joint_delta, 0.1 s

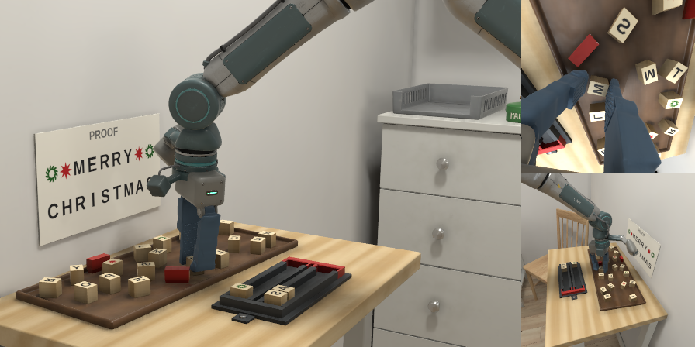R joints -15 45 84 -6 47 143, 664 151 27, 9 -6 -99, 83 -55 11, 30. Torso joints 120. Camera 57 1133 394, 44 -88 -20, -89 -45 1

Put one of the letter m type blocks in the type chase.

R500501499500500501485
